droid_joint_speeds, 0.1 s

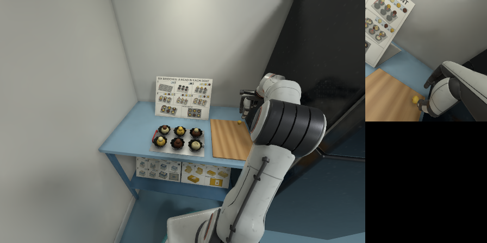R joints 40 19 84 5 52 -45, 622 -377 962, -1 1 -100, 95 -31 -1, 24, tips 21 35 177, 22 97 179, 9 62 105, -14 57 94, -30 56 85. Torso joints 363. Base. Head -10 39. Camera 26 140 1441, 76 -13 -63, -17 -98 0

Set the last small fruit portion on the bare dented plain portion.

[0.01, 0.01, 0.16, 0.12, -0.18, -0.04, 0.83, 0.000, 0.000, 0.000, 0.000, 0.000, 0.000, 0.000, 0.000, 0.000, 0.000, 0.000, 0.000, 0.000, 0.000, 0.000, -0.001, 0.000, 0.000, 0.00, 0.00, 0.00]
